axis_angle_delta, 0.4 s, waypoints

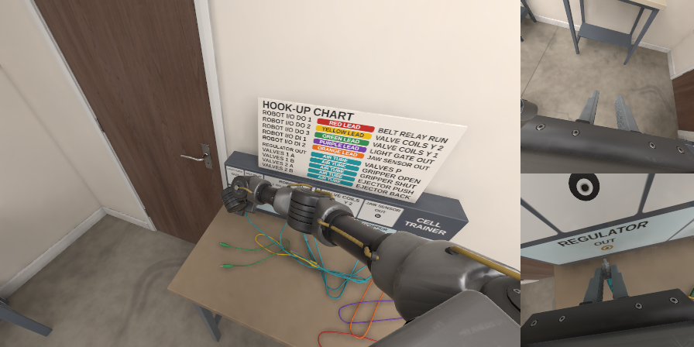R 712 -203 926, 42 -38 -82, -67 -75 0, 15. L 119 644 1042, 47 50 -73, 73 -68 0, 30. Base. Head -21 40. Camera 129 -31 1627, 71 -28 -64, -36 -93 0

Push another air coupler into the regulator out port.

right position: 0.1 -0.6 0.0; rotation: -0.25 -0.66 -0.71 0.7; gripper: 0.0
left position: 0.0 0.0 0.0
base: 0.0 0.0 0.0
